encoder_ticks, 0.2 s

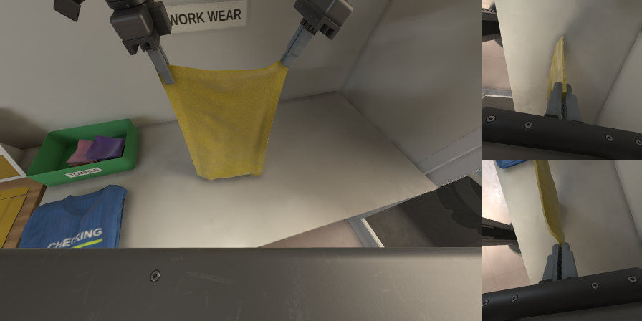R joints 137 25 -116 93 -52 51 -106, 521 -108 492, -3 43 -90, 98 17 5, 3. L joints 142 24 -111 105 -72 43 91, 473 159 479, 6 -10 -99, 98 17 5, 4. Torso joints 764. Base. Head 0 56. Camera 122 0 668, 56 0 -83, 0 -100 0
3609,2333,729,3107,1460,2631,844,3,3662,2319,783,3240,1226,2538,3086,4,764,0,0,2048,2047,2685

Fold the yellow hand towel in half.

3609,2334,729,3108,1460,2629,843,6,3660,2318,783,3240,1227,2536,3088,5,764,0,0,2048,2048,2684
